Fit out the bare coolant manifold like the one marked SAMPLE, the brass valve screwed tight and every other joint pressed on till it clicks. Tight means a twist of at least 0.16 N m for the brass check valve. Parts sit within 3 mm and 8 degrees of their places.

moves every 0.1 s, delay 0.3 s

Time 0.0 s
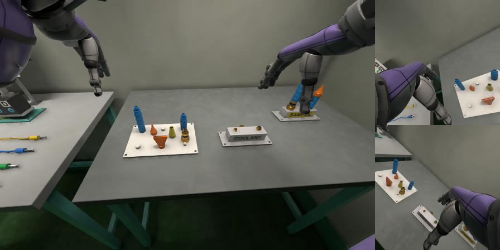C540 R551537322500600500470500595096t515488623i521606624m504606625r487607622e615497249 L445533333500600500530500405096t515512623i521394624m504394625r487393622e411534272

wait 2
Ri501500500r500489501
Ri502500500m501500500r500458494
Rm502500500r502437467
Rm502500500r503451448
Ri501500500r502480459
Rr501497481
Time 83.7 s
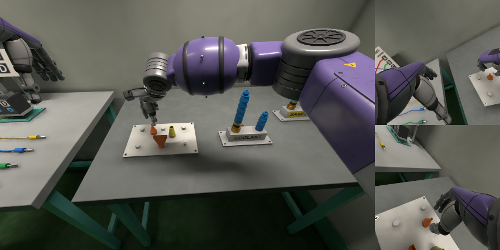C540 R464578353500600500447500585037t515521624i524573625m506573626r490540566e550519313 L419533325500600500530500405096t515512623i521394624m504394625r487393622e389525250

R500520501e499508501
R500527501e496512502
R500527500e498511501
R499524499
R500516500
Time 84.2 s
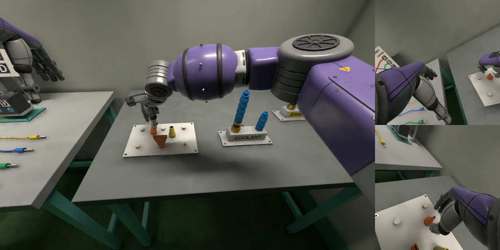C540 R464586354500600500447500585037t515521624i524573625m506573626r490540566e549521313 L419533325500600500530500405096t515512623i521394624m504394625r487393622e389525250

R500510500
hold
hold
hold
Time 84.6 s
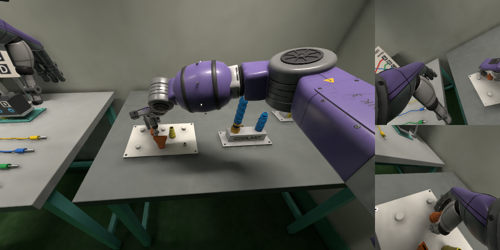C540 R464593354500600500447500585037t515521624i524573625m506573626r490540566e548526314 L419534325500600500530500405096t515512623i521394624m504394625r487393622e389525250

Rt500505500i500496500m500494499
hold
Ri500496500m500495500
Rt500504500i500496500m500496500
Rm500496500
Rt500504500i500496500m500495500
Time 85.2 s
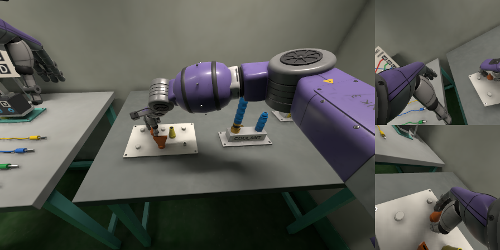C540 R464592354500600500447500585028t515525624i524569625m506567625r490540566e548526314 L419534325500600500530500405096t515512623i521394624m504394625r487393622e389525250

Rt500499500i500496500m500501500
Rm500501500
Rt500504499i499500500m500497499
Rt501515497i499497499m500493498r500500498
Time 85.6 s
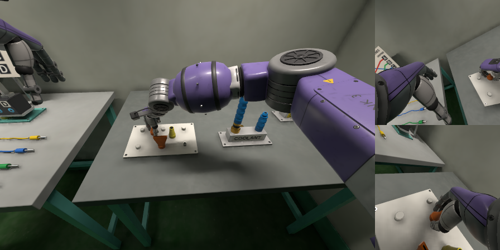C540 R464592354500600500447500585022t515527625i524565625m506564626r490540566e548526314 L419534325500600500530500405096t515512623i521394624m504394625r487393622e389525250

Rt501516496i499496498m499492497r500500497
Rt501516496i499493498m499492497r500500497
Rt501516495i499492498m499491497r500500497
Rt501516495r500500497
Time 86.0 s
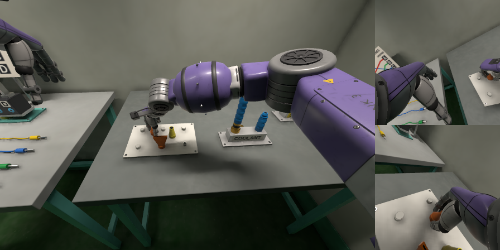C540 R464592354500600500447500585020t516529624i523565625m506564625r490540564e548526314 L419534325500600500530500405096t515512623i521394624m504394625r487393622e389525250

Ri499492498r500500497
Rr500500497
hold
R500494500t500516495r500501498
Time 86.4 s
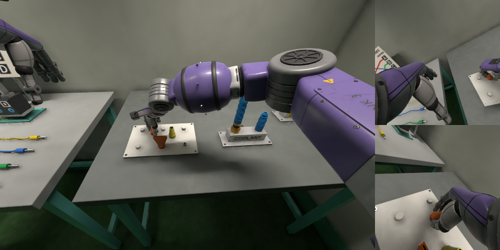C540 R464592354500600500447500585019t516530624i523565625m505563625r490540560e548526314 L419534325500600500530500405096t515512623i521394624m504394625r487393622e389525250

R501482500
R508472497500498500500
R521469492500496500500r500501499
R535473487500495500500e541483493 Le500500501
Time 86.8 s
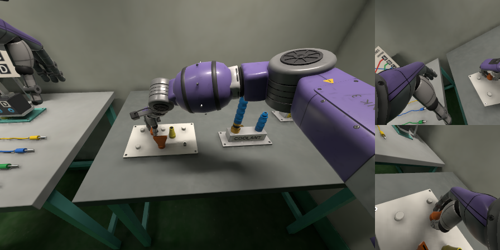C540 R464591354500600500447500585019t515530624i523565625m505563625r490541558e549525314 L419534325500600500530500405096t515512623i521394624m504394625r487393622e389525250

R545481483500494500500t501518494i499490497m500490495r500501499e549488489
R551486481499493500500t501520493i499489497m500488495e557493484
R552487481499493500500t501522493e556496480
R552488480499494500500e554499476
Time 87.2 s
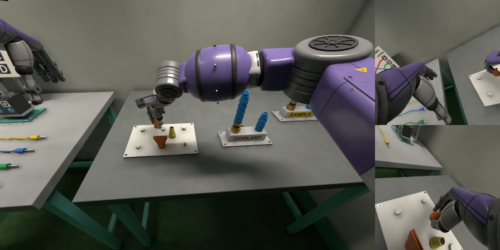C540 R477578349500600501441499581019t515530624i524565625m505563625r490542557e564517311 L419533325500600500530500405096t515512623i521394624m504394625r487393622e389524250

R553488480499494500500e554500471
R553488480499493499500t502522492
R553488480499493499500
R552488481499493499500
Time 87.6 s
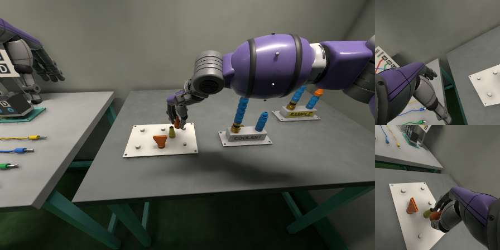C540 R495573342499600501435499576019t515530624i524564625m506563625r490543556e587517301 L419533325500600500530500405096t515512623i521394624m504394625r487393622e389524250

R552488481499493500500
R552488481499493500500
R554488481499493500500
R555488485499493499500i498489496
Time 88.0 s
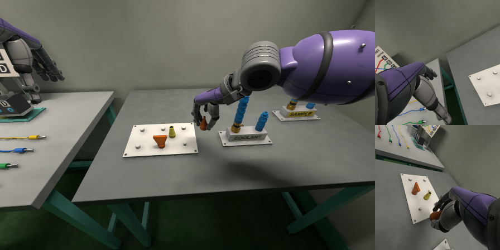C540 R517568334500600501428499570018t515530624i524564625m506563625r490543556e606521285 L419533325500600500530500405096t515512623i521394624m504394625r487393622e389524250

R555488491499493499500
R553488504499492499500
R548489520500492500500
R543491533500492500500
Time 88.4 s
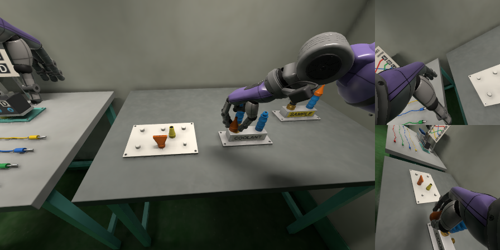C540 R538563327500600500422499562018t515530624i524564625m506563625r490543556e618529267 L419533325500600500530500405096t515512623i521394624m504394625r487393622e389524250

R533494538499494499500
R524497536499495499500
R518500531500496499500
R514503523501497500500
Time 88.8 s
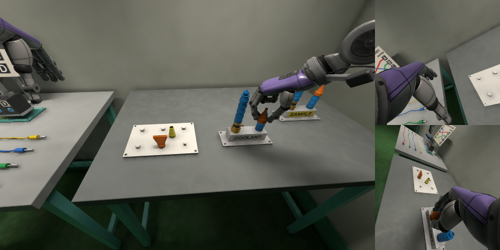C540 R557559336499600500415499553018t515530624i524564625m506563625r490543556e618529267 L419533325500600500530500405096t515512623i521394624m504394625r487393622e389524250

R510506515501498500500
R506506508
R502504503500500499500
R500501501500500499500
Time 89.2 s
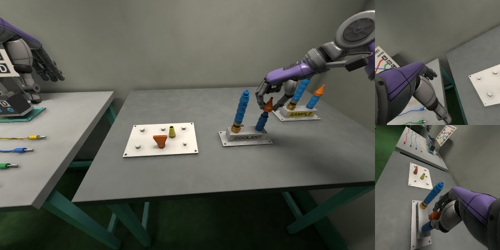C540 R564559347499600500413499549018t515530624i524564625m506563625r490543556e615527272 L419533325500600500530500405096t515512623i521394624m504394625r487393622e389524250

hold
hold
hold
hold
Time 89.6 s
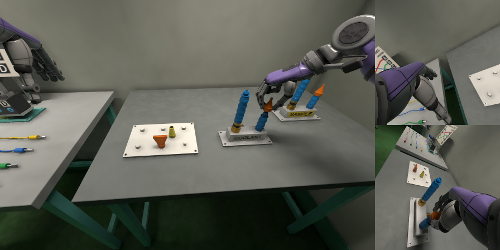C540 R565561349500600500412500548018t515530624i524564625m506563625r490543556e615527273 L419533325500600500530500405096t515512623i521394624m504394625r487393622e389524250

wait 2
R501503500500500501500t503524492i497487496m500486494
R501505500t503525491
R501506500500500501500
R500505500501500501500i498486495
R500506500
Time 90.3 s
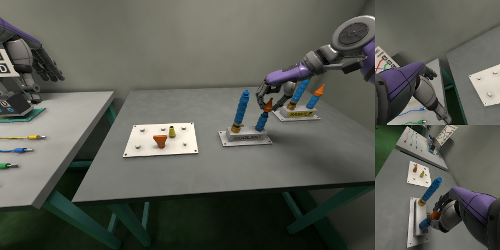C540 R565562349499600500412499548019t516530624i523564625m506563625r490543556e615527273 L419533325500600500530500405096t515512623i521394624m504394625r487393622e389524250

R500506500
R500506500
R500506500
R501508499
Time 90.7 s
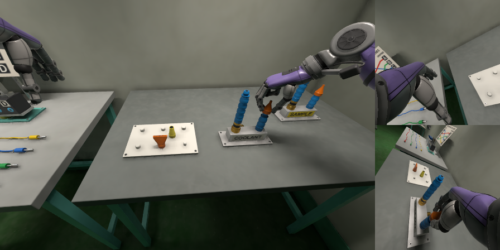C540 R565564349498600501412498548018t516530624i523564625m506562625r490543556e615528272 L419533325500600500530500405096t515512623i521394624m504394625r487393622e389524250

R501509499
R501510500
R501512500
R501513500
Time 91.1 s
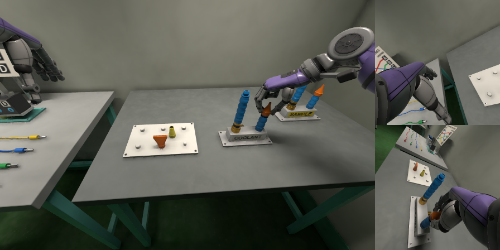C540 R565565349498600501412498548018t516529624i523564625m506562625r490543556e616528272 L419533325500600500530500405096t515512623i521394624m504394625r487393622e389524250

R501513499
R501510499t501526490i498487496
hold
hold
